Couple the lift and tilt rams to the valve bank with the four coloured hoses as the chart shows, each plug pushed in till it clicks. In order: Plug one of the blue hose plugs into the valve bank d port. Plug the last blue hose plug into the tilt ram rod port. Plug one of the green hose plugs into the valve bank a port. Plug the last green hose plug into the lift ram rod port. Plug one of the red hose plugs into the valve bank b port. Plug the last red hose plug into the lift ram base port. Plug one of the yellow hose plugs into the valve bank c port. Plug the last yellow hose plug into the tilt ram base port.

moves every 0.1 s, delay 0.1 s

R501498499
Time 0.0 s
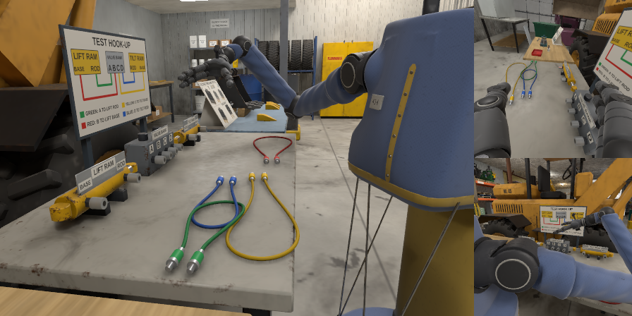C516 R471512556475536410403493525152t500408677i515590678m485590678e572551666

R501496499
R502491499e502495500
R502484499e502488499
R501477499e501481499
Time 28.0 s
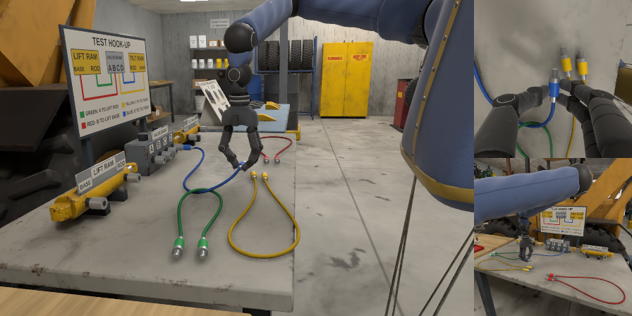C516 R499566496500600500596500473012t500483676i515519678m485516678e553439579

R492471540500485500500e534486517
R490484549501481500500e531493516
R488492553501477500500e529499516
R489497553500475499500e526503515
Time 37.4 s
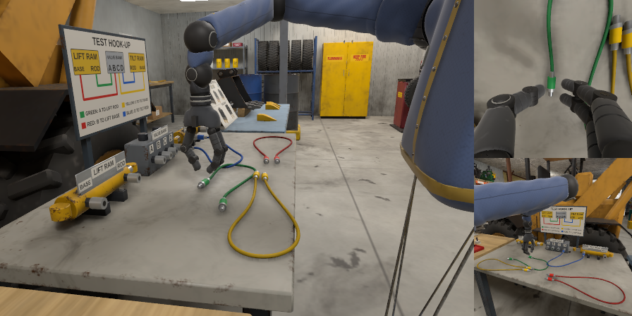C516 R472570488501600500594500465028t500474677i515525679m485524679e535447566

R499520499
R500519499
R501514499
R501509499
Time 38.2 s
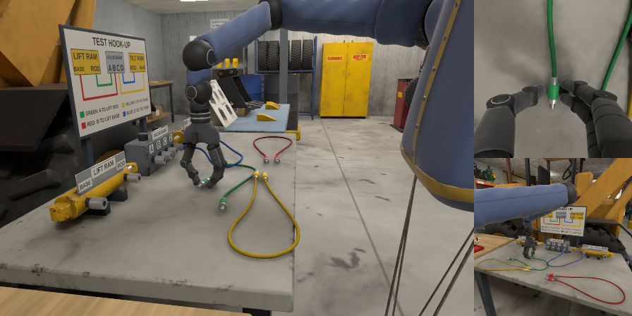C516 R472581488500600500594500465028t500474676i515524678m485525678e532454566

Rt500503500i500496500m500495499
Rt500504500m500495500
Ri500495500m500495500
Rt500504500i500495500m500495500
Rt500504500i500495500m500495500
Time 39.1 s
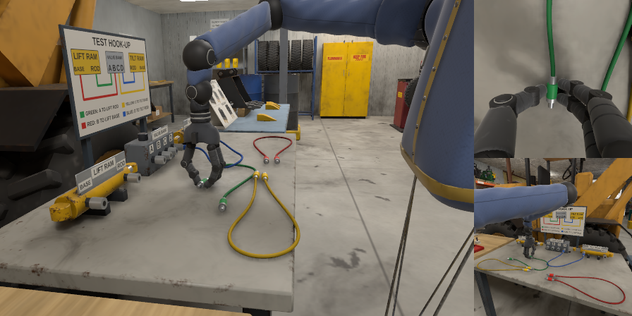C516 R471581488500600500594500465017t500478677i515517678m485517678e532454566

Rt500535481i500474487m500474487
Ri500473487m500473487
hold
hold
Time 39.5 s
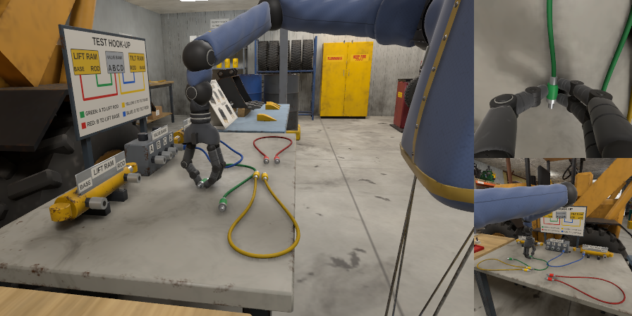C516 R471582488500600500594500465013t500481675i515517677m485516677e532454566

R501492499
R500484501499501500500
R498475503499505500500
R498470505500510499500e507485503
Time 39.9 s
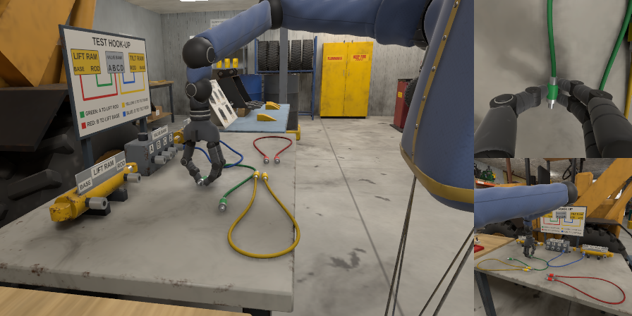C516 R471579489500600500593500464013t500481675i515517677m485516677e534453567

R497470506501517499500e507485503
R496475507501522500500e507482501
R495480511501525500500e508479501
R494482514500526499500e508486503
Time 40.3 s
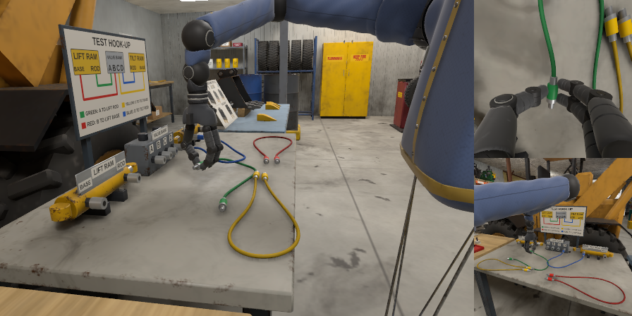C516 R470567492500600500582500443013t500481675i515517677m485516677e537445568

R493488517500526499500e508498507
R492493520501526500500e507504508
R492497521501525500500e506507508
R491500520501525500500e505508507
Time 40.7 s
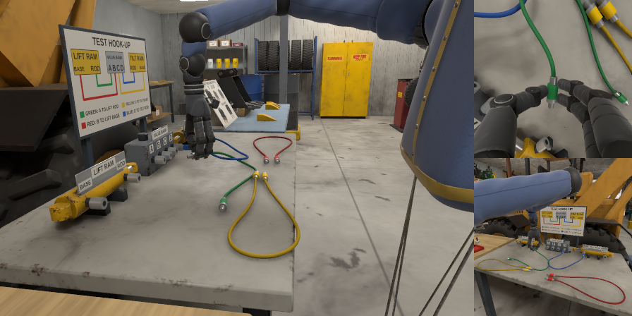C516 R466562501501600500549499413013t500481675i515517677m485516677e541442571

R490503518501526500500
R488506517501526500500
R486511517501525500500e496501497
R483515517501522500500e493499494
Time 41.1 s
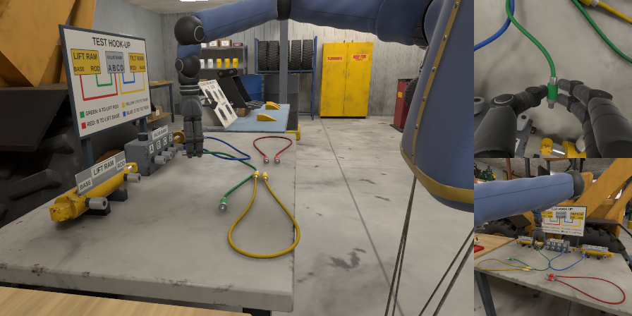C516 R462564508501600499516499401013t500481675i515517677m485516677e542446572

R480514514501515500500e491506494
R479513511500507501500e489513494
R481507507500502501500e491508494
R486502504
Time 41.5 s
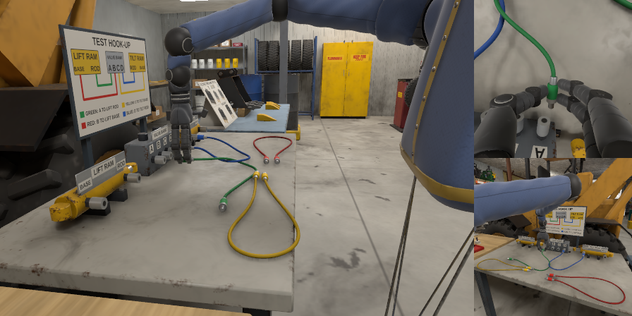C516 R453570515501600499492499400013t500481675i515517677m485516677e538447569

R493499500
hold
hold
hold
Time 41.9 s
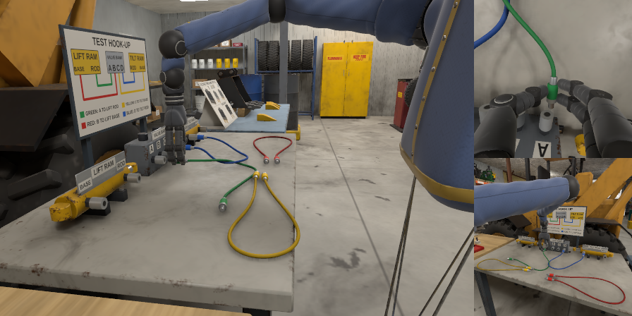C516 R449571516501600499492499400013t500481675i515517677m485516677e536447567

hold
R499498500501503500500
R497498502501505500500
R496498502500504500500
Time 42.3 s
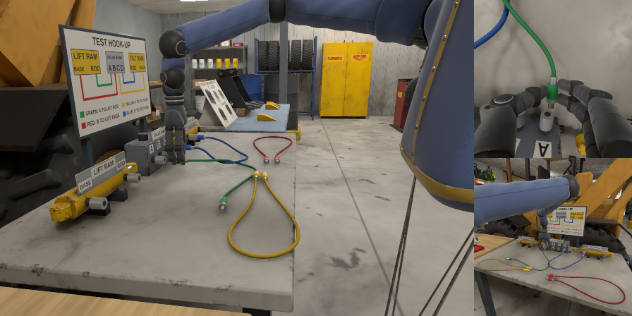C516 R448571517501600500491500400013t500481675i515517677m485516677e536447567

R496498501
R496498500500501500500
R496498499
R496498499
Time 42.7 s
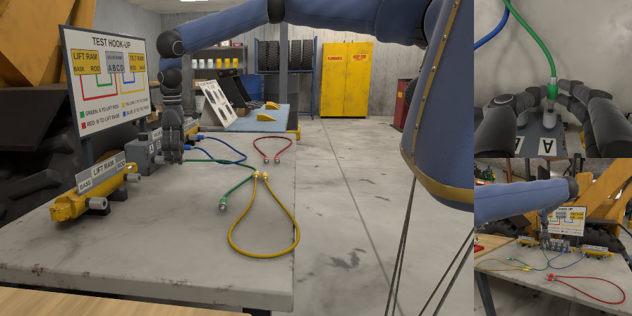C516 R446571518501600500487500401013t500481675i515517677m485516677e535448567

R496498500
R496498500
R496498499
R496498499
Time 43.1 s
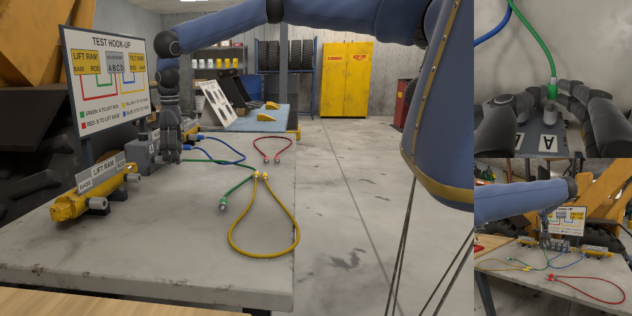C516 R444571518501600500487500401013t500481675i515517677m485516677e534448566

R496498499
R497498499
hold
R498498499500500501500
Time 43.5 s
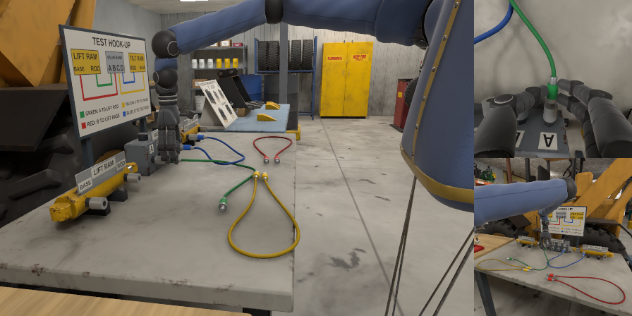C516 R443571518501600500487500401013t500481675i515517677m485516677e533449565

hold
hold
R496498499
R494498500
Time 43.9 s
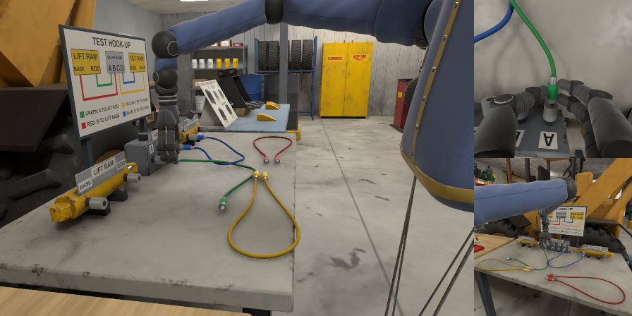C516 R442571518501600500487500401013t500481675i515517677m485516677e533449565

R493498500
R491498500
R490498500
R490498501
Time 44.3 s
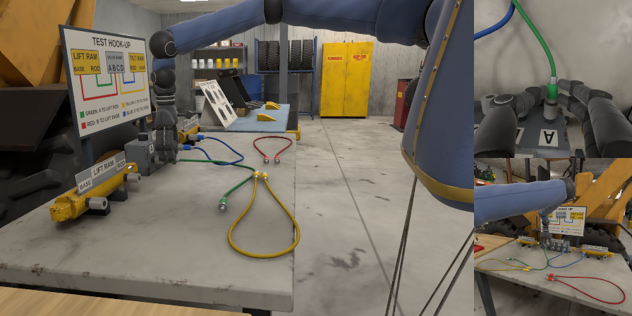C516 R440571518501600499487500401013t500481675i515517677m485516677e531449563

R493498500
hold
hold
R497498500
R500498499
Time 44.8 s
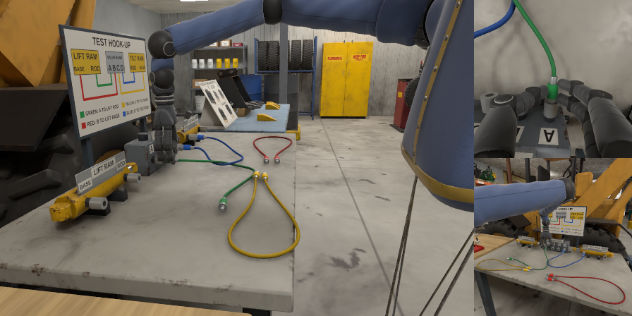C516 R440571518501600499487500401013t500481675i515517677m485516677e531449563

R502498498
R503498498
R503498498
hold
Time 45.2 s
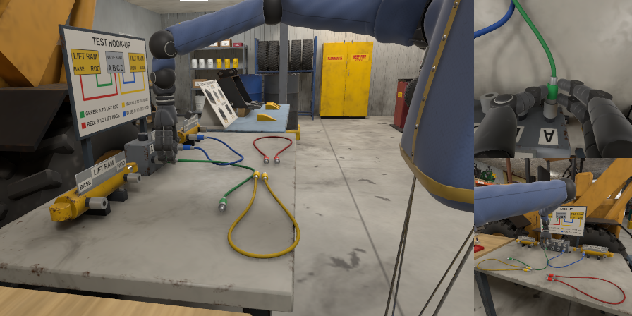C516 R441571518500600500487500401013t500481675i515517677m485516677e532449564

hold
R502498498t500518493i500486495m500486495
R501498499t500499500i500499500m500499500
Rt500499500i500501500m500501500
R502496499t500498500i500502500m500502500
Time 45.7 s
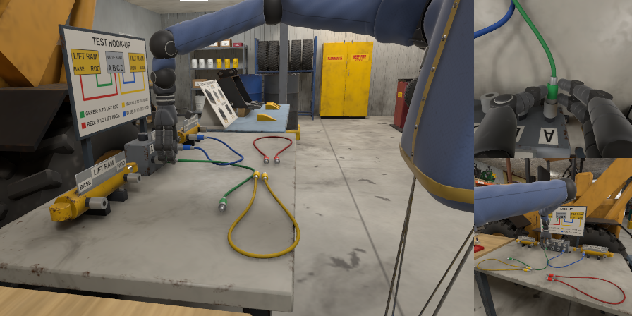C516 R441571518500600500487500401017t500478676i515518678m485518678e532449564

R503489499t500498499i500503499m500503499
R505479497e504487500
R511469488501497504500t500499500i500504500m500504500
R518464478503493509500t500499501
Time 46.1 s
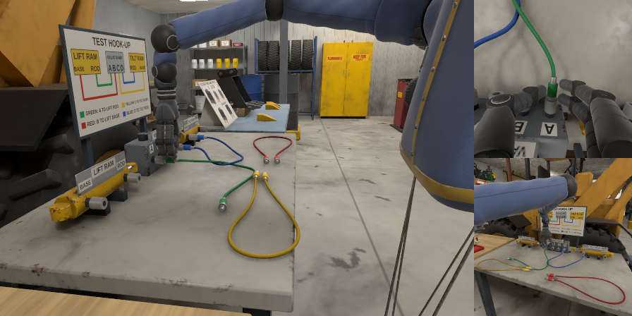C516 R442565518499600500487500401021t500477675i515521677m485520677e534446565

R525471470505487515500t500499502m500503501
R528482464507480520500t500498501
R527492463509477520500
R523496464510475518500i500501500e512495508
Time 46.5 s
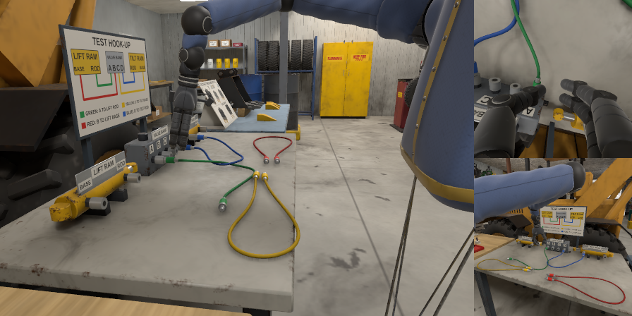C516 R454554503470595506514511402026t500475677i515523678m485523678e546437573

R523500464511473515500e506496503
R524500463512473512500e500499500
R525499460512471506500e494497495
R525499459511470500500e490493489
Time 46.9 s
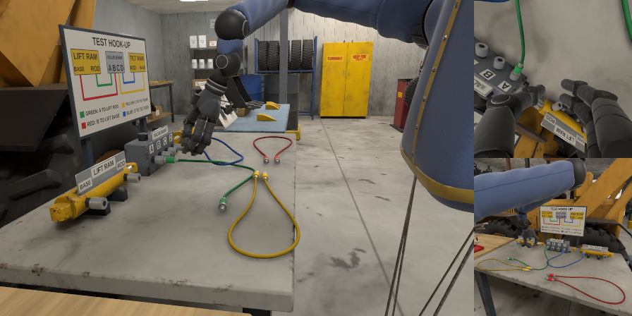C516 R464555487451587506549533419026t500475677i515524678m485523678e545434571

R524499461511471493500
R523500462510471488500
R521500464508472484500
R519502465507473482500e480490475
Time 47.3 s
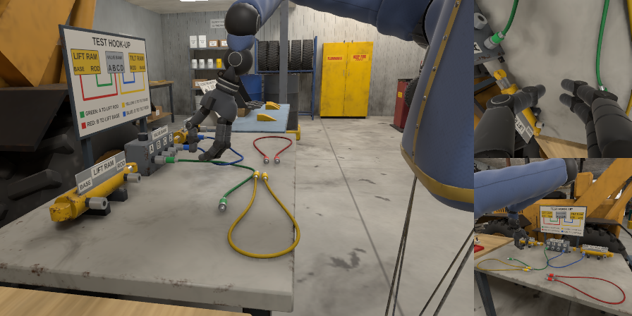C516 R473555472460592501579535450027t500475676i515524678m485524678e539430564

R519504464505474480500e476492469
R520508463504476479500
R520516463503480481500
R518522467502486484500
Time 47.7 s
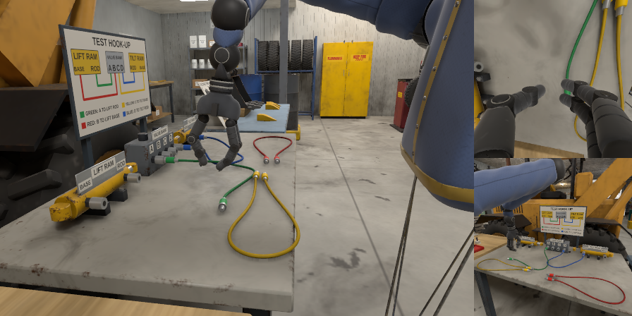C516 R484560455491600500599509489027t500474676i515524678m485524678e525427546

R514521475501493490500
R509515484500498496500
R506507493
R503502497
